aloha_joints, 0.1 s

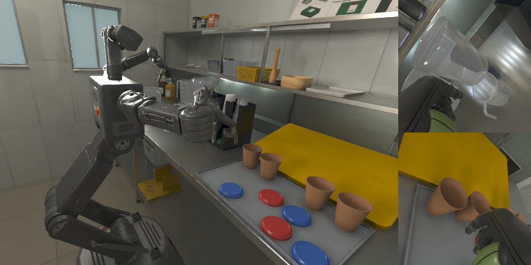R joints 109 80 -98 136 61 -100 79, 373 -370 154, -8 -15 -99, 85 -52 1, 55, tips 15 -1 125, 15 95 125, 6 44 74, -10 40 66, -21 39 60. L joints 128 74 -100 93 85 -81 10, 487 451 297, 3 17 -99, -100 9 -1, 69, tips 15 12 123, 15 -101 125, 6 -43 74, -9 -41 66, -21 -39 59. Torso joints 392. Base. Camera -211 -995 512, 54 76 -36, 83 -56 6
[2.232, 1.292, -1.751, 1.629, 1.480, -1.408, 0.177, 0.72, 0.015, 0.012, 0.123, 0.015, -0.101, 0.125, 0.006, -0.043, 0.074, -0.009, -0.041, 0.066, -0.021, -0.039, 0.059, 1.897, 1.400, -1.717, 2.368, 1.060, -1.740, 1.373, 0.58, 0.015, -0.001, 0.125, 0.015, 0.095, 0.125, 0.006, 0.044, 0.074, -0.010, 0.040, 0.066, -0.021, 0.039, 0.060, 0.392, 0.000, 0.000, 0.000]

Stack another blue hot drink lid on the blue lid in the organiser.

[2.232, 1.291, -1.751, 1.630, 1.480, -1.408, 0.177, 0.72, 0.015, 0.012, 0.124, 0.015, -0.105, 0.124, 0.006, -0.044, 0.074, -0.009, -0.040, 0.065, -0.021, -0.039, 0.059, 1.834, 1.529, -1.744, 2.360, 0.970, -1.726, 1.401, 0.58, 0.015, -0.001, 0.124, 0.015, 0.095, 0.126, 0.006, 0.044, 0.075, -0.010, 0.040, 0.067, -0.021, 0.039, 0.060, 0.392, 0.000, 0.000, 0.000]
